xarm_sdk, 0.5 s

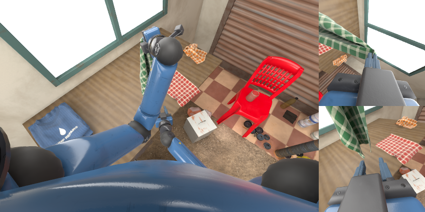R 479 10 987, 91 19 -38, 21 -98 0, 41. L 595 75 1379, 82 38 -43, 33 31 89, 2. Base. Camera 95 3 1747, 47 2 -88, 4 -100 0
right.set_servo_cartesian([479.5, 10.5, 986.8, -179.9, -67.7, 11.8])
right.set_gripper_position(372)
left.set_servo_cartesian([595.5, 75.0, 1379.2, 115.9, 7.2, 118.6])
left.set_gripper_position(21)
base.move(0.0, 0.0, 0.0)

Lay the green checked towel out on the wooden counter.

right.set_servo_cartesian([493.4, 15.1, 984.6, -179.9, -67.7, 11.8])
right.set_gripper_position(318)
left.set_servo_cartesian([595.4, 75.0, 1379.4, 115.9, 7.2, 118.6])
left.set_gripper_position(0)
base.move(-0.2, 0.0, 0.0)
